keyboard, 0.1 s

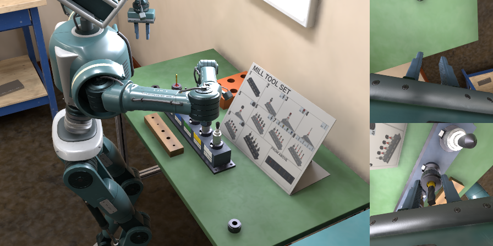R 75 1056 1389, 0 100 0, -35 0 -94, 40. L -185 987 1893, -1 100 0, -100 -1 9, 34. Base. Camera 2014, 0 61 79, 100 0 0

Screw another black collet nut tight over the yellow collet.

R> q2 x10
